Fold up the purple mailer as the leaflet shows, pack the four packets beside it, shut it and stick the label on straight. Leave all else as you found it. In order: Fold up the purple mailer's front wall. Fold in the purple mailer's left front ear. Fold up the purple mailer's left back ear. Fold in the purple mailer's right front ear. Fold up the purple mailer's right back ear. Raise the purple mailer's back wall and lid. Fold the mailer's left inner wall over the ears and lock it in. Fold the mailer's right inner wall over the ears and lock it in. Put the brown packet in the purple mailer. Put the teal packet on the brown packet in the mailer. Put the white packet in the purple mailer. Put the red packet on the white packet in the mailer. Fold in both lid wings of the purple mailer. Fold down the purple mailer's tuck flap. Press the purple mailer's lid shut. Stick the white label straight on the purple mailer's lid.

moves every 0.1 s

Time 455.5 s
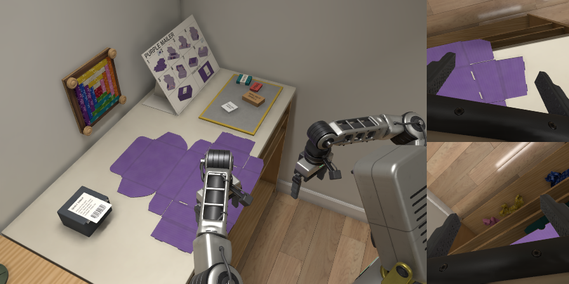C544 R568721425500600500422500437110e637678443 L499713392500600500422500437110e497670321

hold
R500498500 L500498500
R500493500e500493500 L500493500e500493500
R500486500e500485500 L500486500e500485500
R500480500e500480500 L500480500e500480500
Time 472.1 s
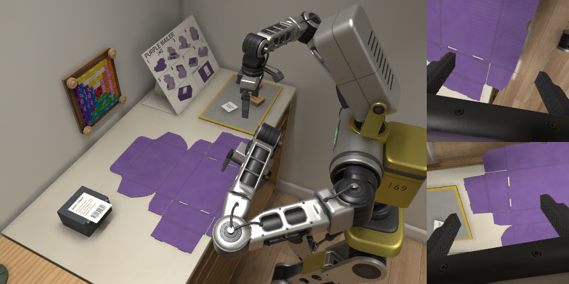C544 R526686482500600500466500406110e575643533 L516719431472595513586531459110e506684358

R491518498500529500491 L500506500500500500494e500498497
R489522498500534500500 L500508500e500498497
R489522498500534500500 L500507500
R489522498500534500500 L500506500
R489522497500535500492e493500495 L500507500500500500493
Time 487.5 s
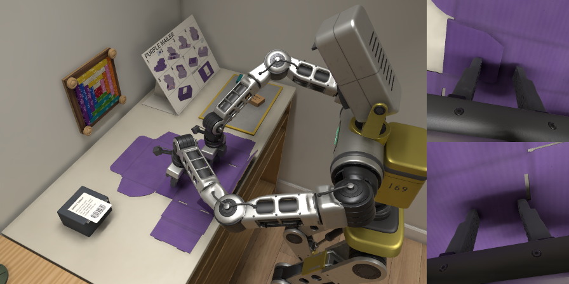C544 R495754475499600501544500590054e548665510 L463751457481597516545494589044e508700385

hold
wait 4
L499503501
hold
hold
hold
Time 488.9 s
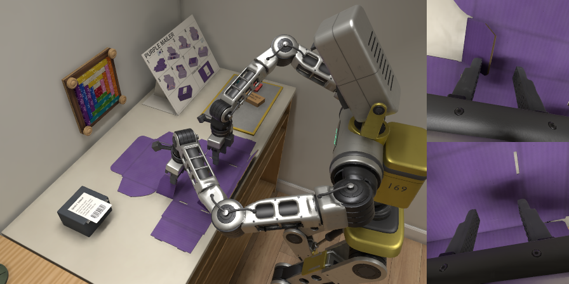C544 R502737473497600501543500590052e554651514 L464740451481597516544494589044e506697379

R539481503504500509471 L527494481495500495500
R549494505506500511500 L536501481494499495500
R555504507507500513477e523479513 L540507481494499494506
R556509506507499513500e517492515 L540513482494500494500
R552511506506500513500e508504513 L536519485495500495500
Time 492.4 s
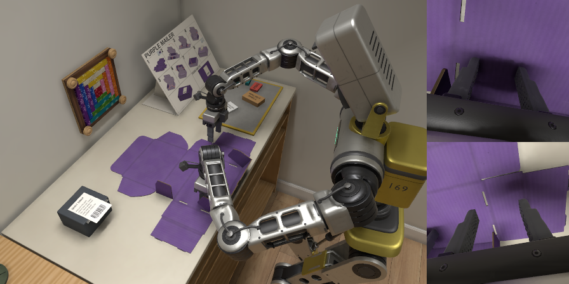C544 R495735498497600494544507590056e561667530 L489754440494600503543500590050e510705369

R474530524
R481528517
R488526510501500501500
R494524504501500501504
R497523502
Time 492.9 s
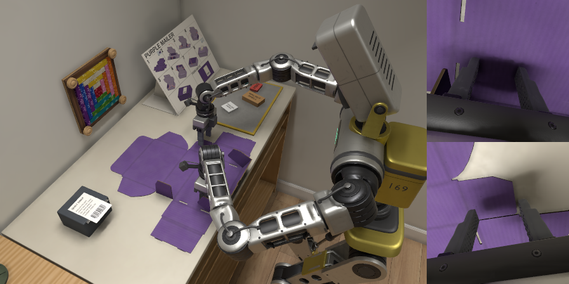C544 R487749506497600494543507590056e556677525 L489754440494600503543500590050e510705369

R497521499
R496513495
R494504491
R495497492
R495491493
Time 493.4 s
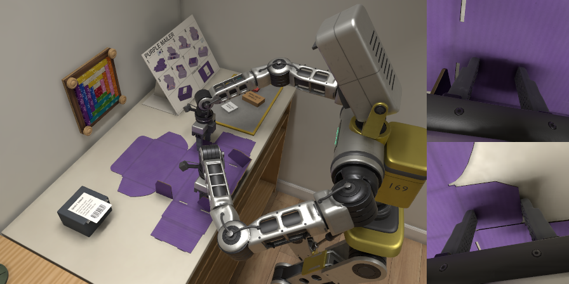C544 R486754505497600495543505590061e554679522 L489754440494600503543500590050e510705369

R494483490
R494478487
R492477483
R493484484
R499510498
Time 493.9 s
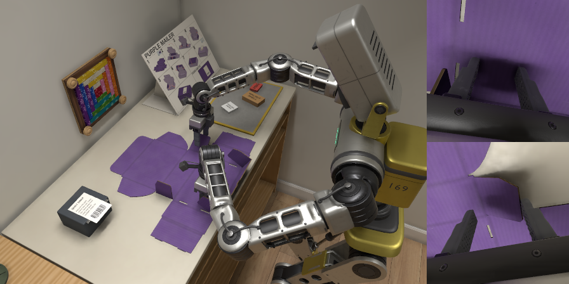C544 R484743502497600496543505590061e553674521 L489754440493600503543500590050e510705369

R506533511
R502520503498500501500e504506506
R494491487499500502492e499489497
R487475476500500505500e496484494
R485478468501499507484e497486493
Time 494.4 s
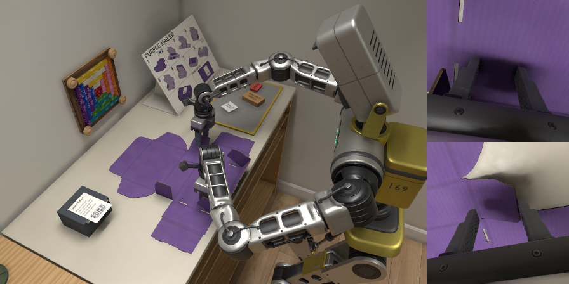C544 R484744502494600498544505590054e554673522 L489754440493600503543500590049e510705369

R484489462502499509500e493490489
R483498467503500509500e492493486
R484504469503500509500
R485511470504500508500
R488516476502500506500
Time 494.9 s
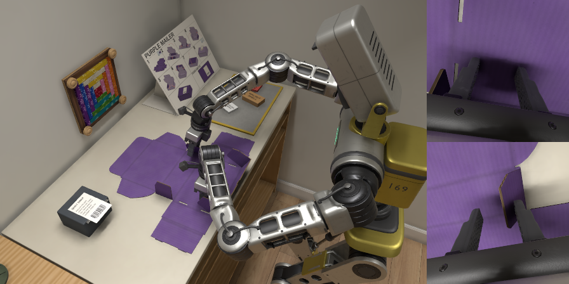C544 R476743484478597504542506591044e549670514 L489754440493600503543500590050e510705369

R491519484501500503500
R493519491
R495518494
R497512497
hold
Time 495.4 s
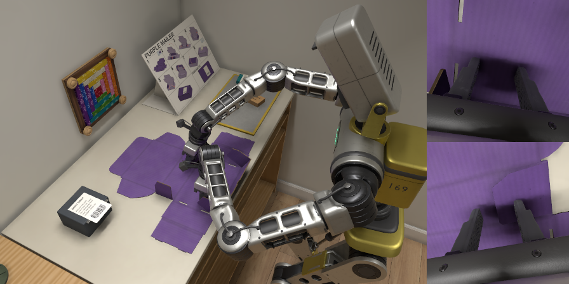C544 R473751478475597505542506591044e547675508 L489754440493600503543500590050e510705369

hold
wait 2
R498502501
R497503502
hold
R498503501
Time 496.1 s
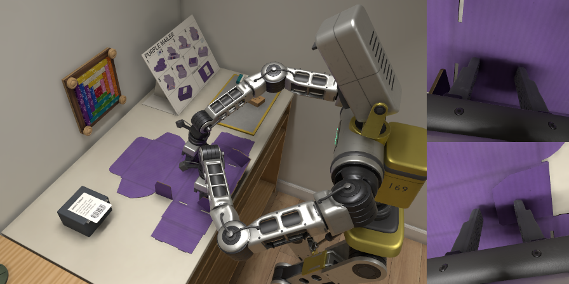C544 R473751478475597505542506591044e547675508 L489754440493600503543500590050e510705369

hold
hold
R501476507
R504452513499499501511
R504450515497494505500
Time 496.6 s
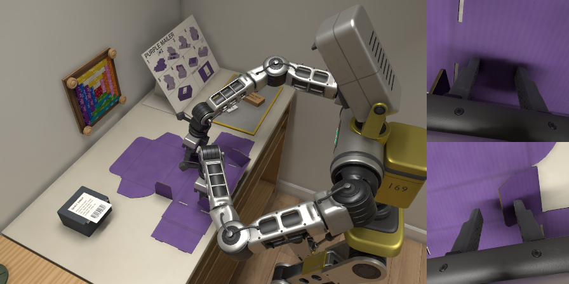C544 R474740481474596504541507591054e549669512 L489754440493600503543500590050e510705369

R503465514495488510521
R500478514492483516500
R500487513490479520520
R501492512489476521500
R501493511489476522515
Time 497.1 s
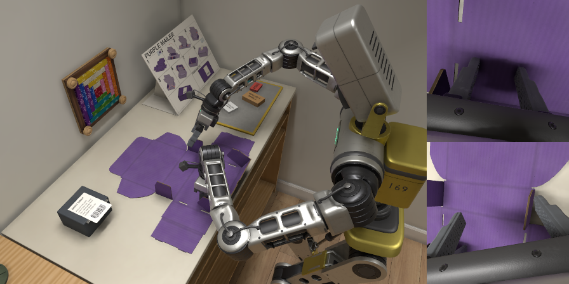C544 R475728487451585482509526596095e565668535 L489754440493600503543500590050e510705369

R500495510490477522500
R500497508490478521500e527542519
R500499505491478520500e524554510
R500501505491478520500e518561499
R500504504491478521500e510556490
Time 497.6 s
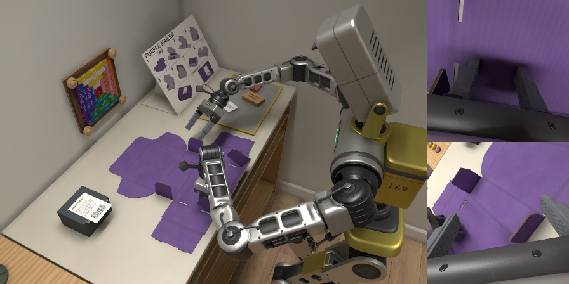C544 R477725491439552440452536580110e579693543 L489754440493600503543500590050e510705369

R501507502490478522500e502547483
R500512498491480519500e493536478
R497520494494485514500
R494530489497491509500
R493538486
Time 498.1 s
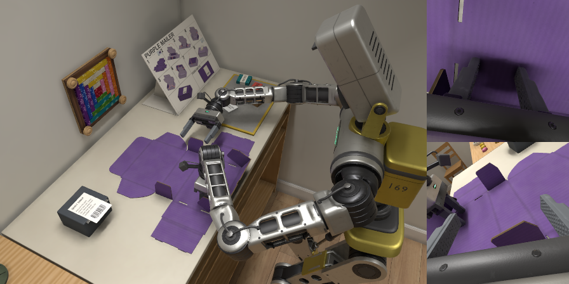C544 R476733490450526417421526556110e575711532 L489754440493600503543500590050e510705369

R494532489
R496516495500500500500
hold
hold
hold
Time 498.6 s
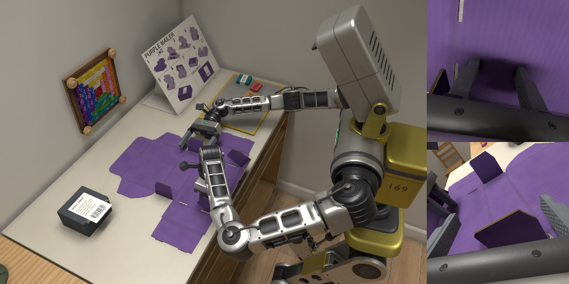C544 R475741486450525417421525555110e573715527 L489754440493600503543500590050e510705369

R502501499500500499500
R506499497499500498500
R508492496497500495500
R510485496496499494500
R515484494499497499500
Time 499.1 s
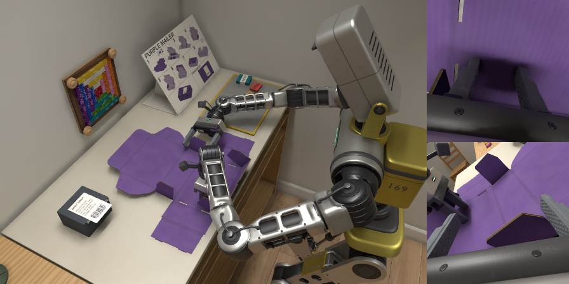C544 R480736485452525416422532554110e577714531 L489754440494600503543500590050e510705369

R520486492503495505500
R524488491503493505500
R526491490501492503500
R527497490502492504500
R527502489504492507500
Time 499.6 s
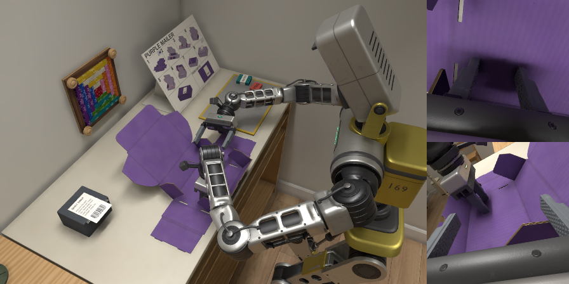C544 R493730480459525412413520546110e585713537 L490754440494600503544500590050e510705369

R527507489505494508500
R524511489504496508492
R516513493503498506500
R507515497503499505479
R501515500502500503500
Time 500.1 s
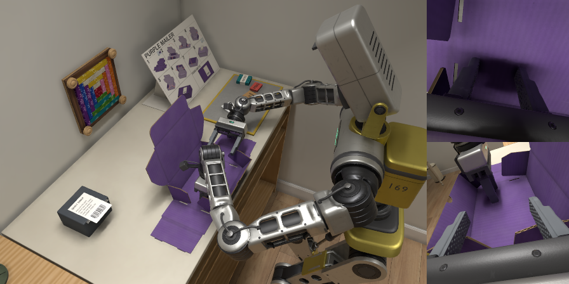C544 R501734477459525412410504543082e594715539 L490754440494600503544500590050e510705369

R499514500501499501481
R499517499502499501500
R498516500503500503485
R499519500504500505500
R500518499504500506480
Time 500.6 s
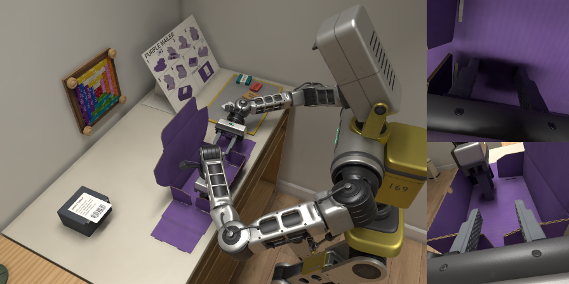C544 R501737477458525413410495543032e594717538 L490754440493600503544500590050e510705369

R501520499503500503500
R500516499
hold
hold
R501517499500499498509 L501491499
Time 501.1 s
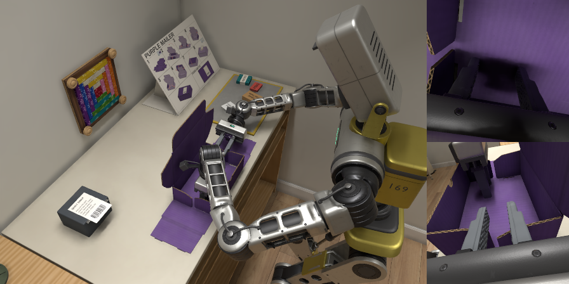C544 R500738477456524413410491543026e595718538 L490754440494600503544500590050e510705369

R501519499 L501465498
L498447495
R502522500 L495451489500500500483e492473491
L488464478e494469479
L482476467500500500479e499475470
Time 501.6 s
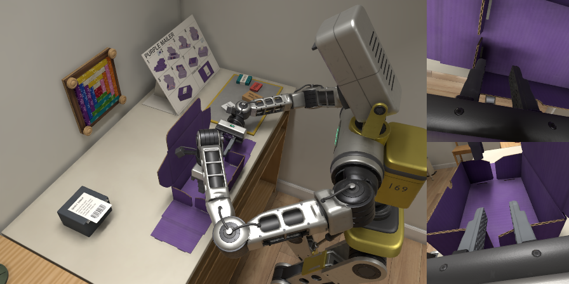C544 R500737477456523413410490542032e595719537 L487731432493600503543500590019e507694364

L477489457e506487463
L473500452500501499487
L470509451
L467515454499500498500
L465523459498500498500
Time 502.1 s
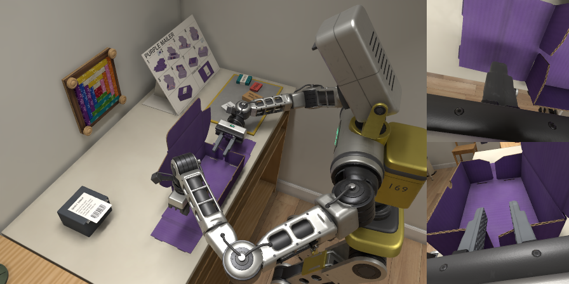C544 R500737477456523413410490543032e595719537 L472733406495600503544500590000e511690346

L463530464498500497500
L462534466498500497500
L465534470498500497500
L478522482
L491509495
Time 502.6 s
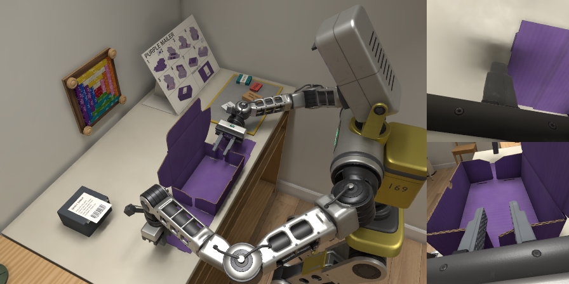C544 R500737477456523413410490543032e595719537 L457747391500600500544500590000e512693346

hold
hold
hold
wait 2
L498501502
hold
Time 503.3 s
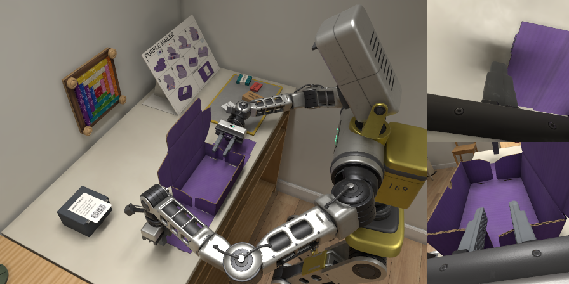C544 R500737477456523413410490543032e595719537 L457747392499600500544500590000e512693346

hold
hold
L499511501
L499520501
L499522501
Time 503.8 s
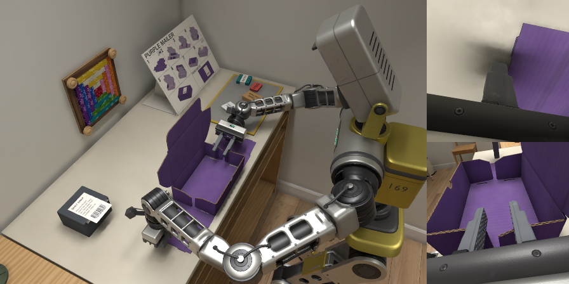C544 R500737477456523413410490543032e595719537 L457751392499600500544500590000e512694346

L499517502
L501510506
L503502510
L504498511
L502491507
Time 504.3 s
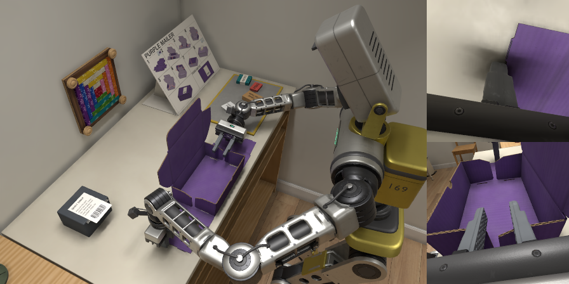C544 R500737477456523413410490542032e595719537 L458754394499600499544501590000e512696347

L503482509503501505500
L504476513507501510500
L507474517508501511500
L508476520508500510500
L510481524511500508500
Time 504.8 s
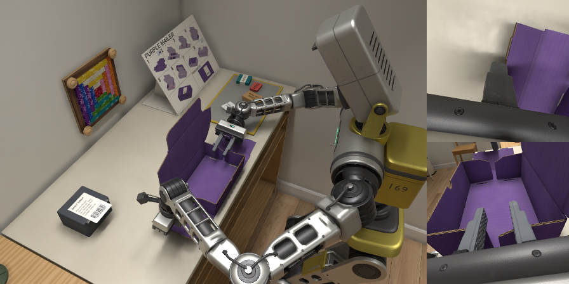C544 R500737477456523413410490542032e595719537 L461741399481598510544500590000e515693339

L510485526515500506500
L509491525520500500500
L506497522525499494500
L502503516528499490500
L500509511529499490500
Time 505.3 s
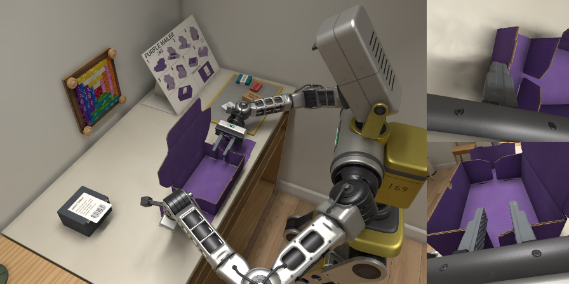C544 R500737477456523413410490542032e595719537 L464737409484588544541465584000e521695332

L499516506528498491500
L498522500525497493500
L498526498517496497500
L498526499508496501500
L499509504503497502500
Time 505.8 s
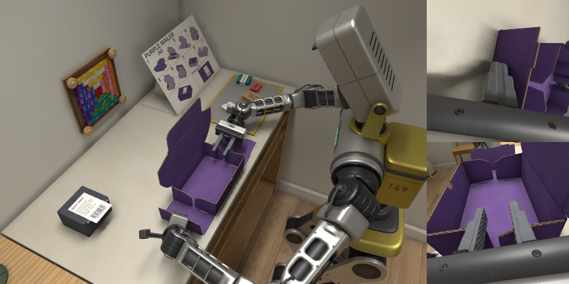C544 R500737477456523413410490542032e595719537 L464747409487567573533433567000e529703327

L500491509501498502500
L500482512
L500482514500499501540
L500489510
hold
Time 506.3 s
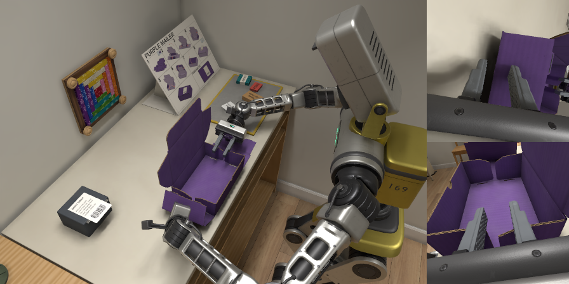C544 R500737477456523413410490543032e595719537 L464741413483565574533433567040e528701327

hold
L499500505
L500496513
L502492522501501499500
L504491526
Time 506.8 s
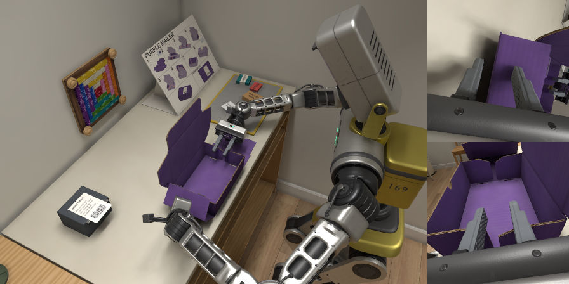C544 R500737477456523413410490543032e595719537 L465738417484565575533432566040e527701328

L506493526498500500500
L507495525493500502500
L508498524489500504493
L509499523487500506500
L508499521487500506500e485493516
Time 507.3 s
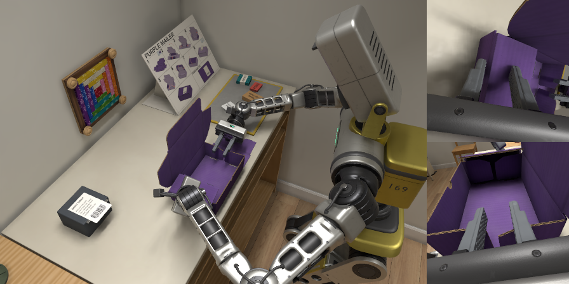C544 R500737477456523413410490543032e595719537 L470735429480572566536443574033e521700334

L504500513491500504500
hold
hold
hold
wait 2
L502507506495499505513
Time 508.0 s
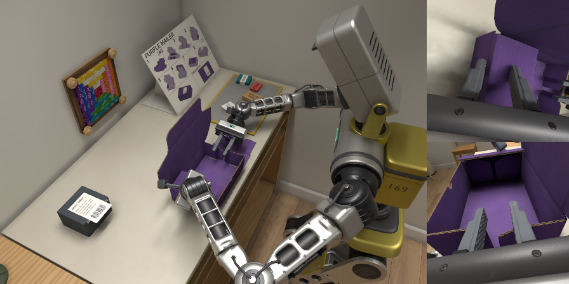C544 R500737477456523413410490543032e595719537 L471734433477576561538450577033e519699337

L504511512490497511523
L505514513485498512500
L503516509481499511492
L500519504480499510500
L497520499482500509500
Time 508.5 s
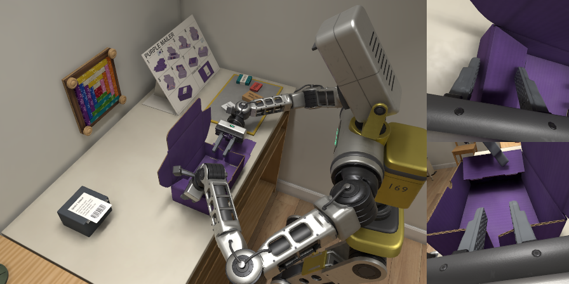C544 R500737477456523413410490543032e595719537 L473740437459583537543482588048e514700347

L495521494486500506508
L493519489490500504492
L493519490494500503500
L495518494497500501460
L497516496
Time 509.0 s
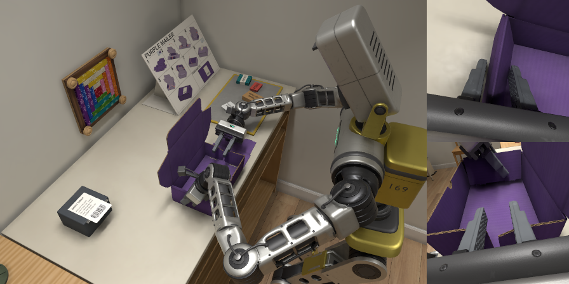C544 R500737477456523413410490542032e594719537 L472748434453585524544499590021e513702351

hold
L498514500500501501500
L498514500
L498518499
L498522498500500500497
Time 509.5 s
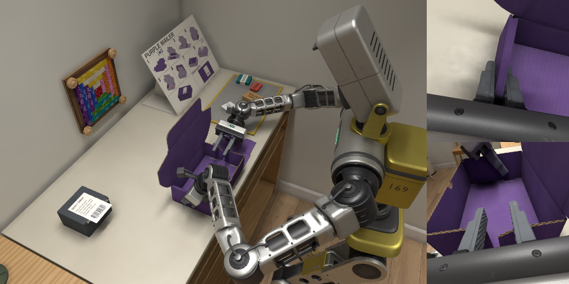C544 R500737477456523413410490542032e594719537 L471748433452585523544500590010e513702350

L497526497
L497530497500501500500
R502522501501500495500 L497531496
hold
hold
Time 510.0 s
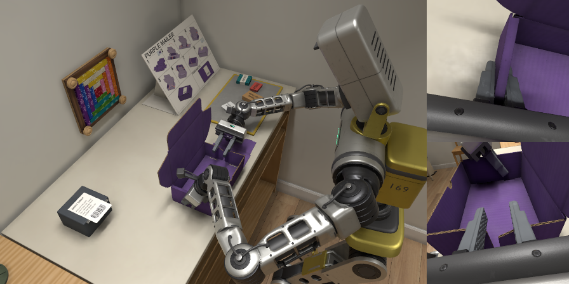C544 R500737477456523413410490543032e594719537 L471749433453585523544500590010e513702350

L497528497500500500506
hold
hold
hold
R499521494502500496509
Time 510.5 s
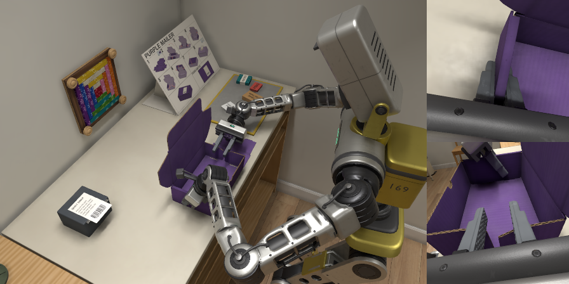C544 R500737477456523413410490543032e594719537 L472750433454586523544500590009e513702350

R496519489502500496515
R495519485
R497515485
R500504492501500495500
R505493500503502491486
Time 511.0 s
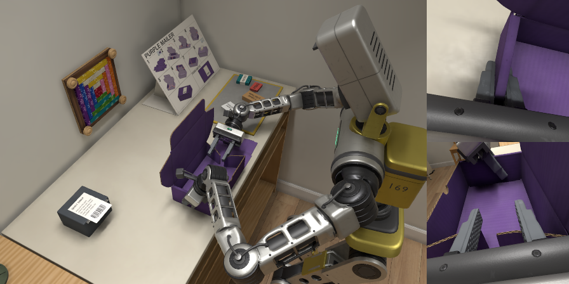C544 R498738472456526414410493544046e591718536 L472750433455586523545500589009e513702350

R512489515506506484500
R518491530510511477475
R522496537512513472500
R522497538512514471480
R521498537511516472500
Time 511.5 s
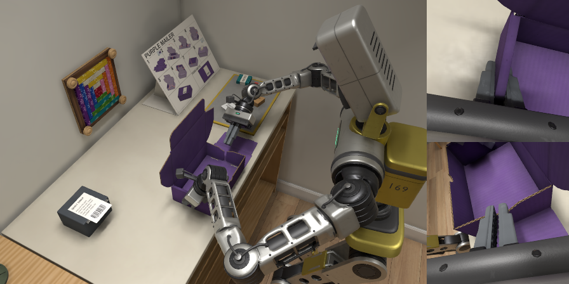C544 R509733487459558430423518561000e599698549 L472750433455586523545500589009e513702350

R519501535511517473500
R516504533511519474500
R513506531510521476500
R509510529510522478500
R506513527510524480500e493490500
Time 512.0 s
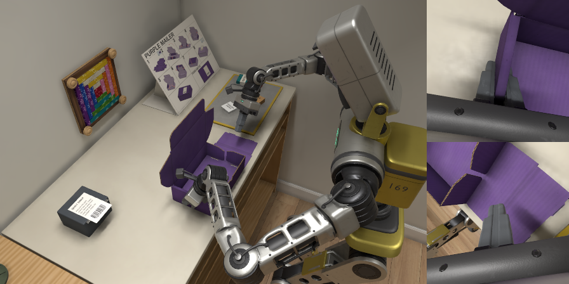C544 R519734505471586458463531588000e602688553 L472750433455586523545500589009e513702350

R503516525511526482500e490491499
R501518523511527483500
R499519522511528483500
R499519522511528484500
R500519522511528484500
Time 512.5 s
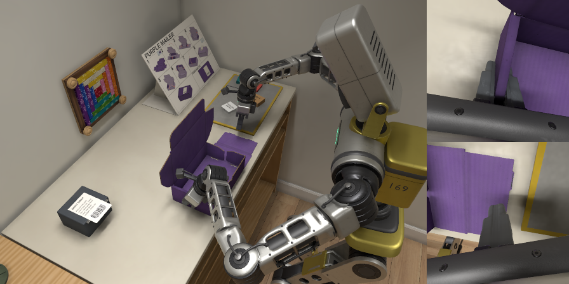C544 R521743518487598488519514597000e594686551 L472750433455586523545500589009e513702350

R500518520511526485500
R499511512507516491500
hold
R498502501500501499500
R498502500 L495525496
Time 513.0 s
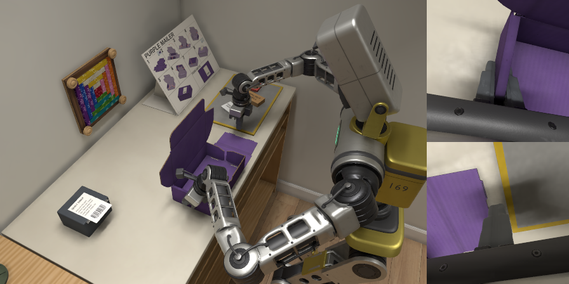C544 R522747523499600500544500590000e588686549 L472750433455586523545500589009e513702350

R498503499
R501511498500501500500
R503520498
R502521498
R498517499
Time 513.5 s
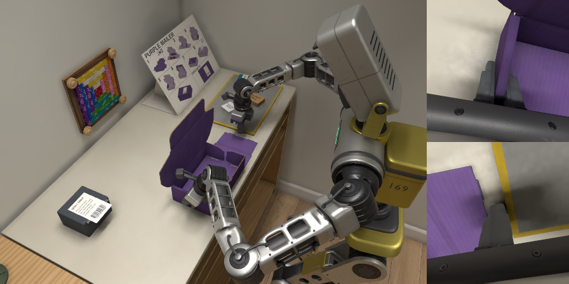C544 R523753523499600500545500589000e589689549 L472750433455586523545500589009e513702350

R495510496
R494504492
R494498491
R495492494500500500500
R495482494502500505500
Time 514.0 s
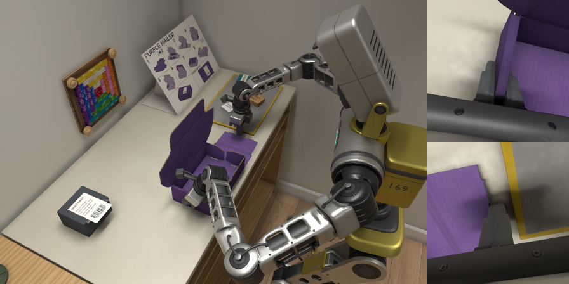C544 R522754521500600501545500589000e587689548 L472750433455586523545500589009e513702350

R493476491505500511500
R490474486505500513500
R488476482504500513500
R487480478501500513500
R486484476496500514500e504497502
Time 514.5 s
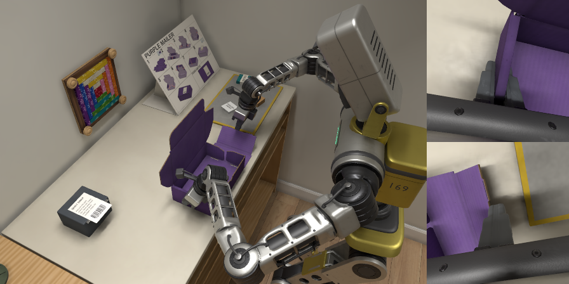C544 R519740515478597510546502589000e590685550 L472750433455586523545500589009e513702350

R485491478487501516500e513500504
R485497482480501516500
R487503488476501517500
R490509492475501518500
R495516497476502517500
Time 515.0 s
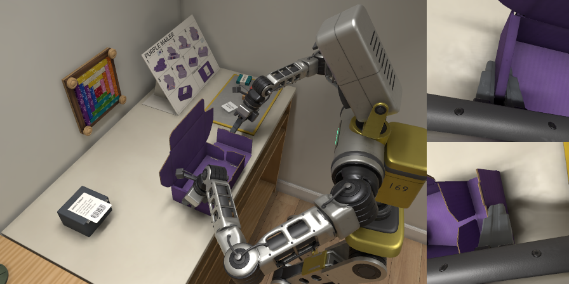C544 R513738506449583479541545579000e604688553 L472750433455586523545500589009e513702350

R498522501480503516500
R499526503488503512500
R499525501495503507500
R495509498499503504500
R492491495501503502500
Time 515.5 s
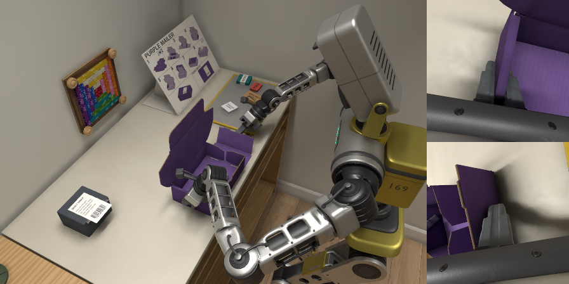C544 R514748507432566467534567566000e614693553 L472750433455586523545500589009e513702350

R488482492501502501500
R487482491501501501540
R490489494
hold
hold
